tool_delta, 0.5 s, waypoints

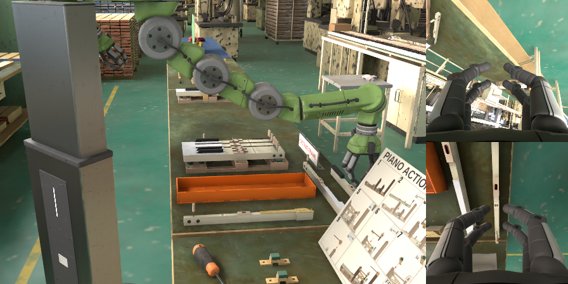R 454 556 1211, 0 100 -1, 99 0 10, 21, tips 18 -18 147, 18 18 147, -18 18 147, -18 -18 147. L -410 323 1908, 52 82 26, -73 26 63, 21, tips 18 18 146, 18 -19 147, -18 -19 146, -18 19 146. Base. Camera 634, 0 34 94, 100 0 0

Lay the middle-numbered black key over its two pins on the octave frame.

R497500547500500500497t500503500i500497500m500497500r500503500 L500500500500500500499t500500500i500500500m500500500r500500499 B500500500
